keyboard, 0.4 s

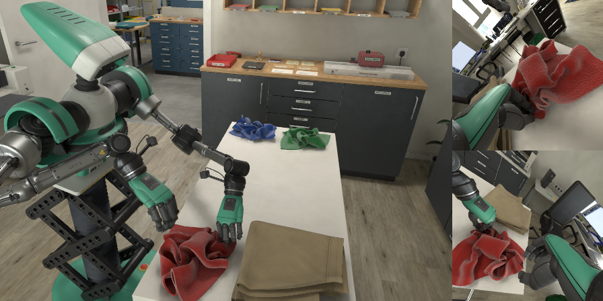R -155 565 673, 0 100 0, 88 0 -48, 30, tips 15 24 125, 21 69 125, 4 69 125, -13 70 121, -27 72 109. L 14 722 780, 5 100 -2, 25 1 97, 0, tips 15 -38 125, 23 -52 126, 4 -51 126, -13 -48 122, -28 -49 109. Base. Camera 1520, 1 47 88, 100 -2 0

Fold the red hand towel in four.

R> x1 L> r1 thumb 2 -9 -6 index -1 5 -3 middle 0 2 -2
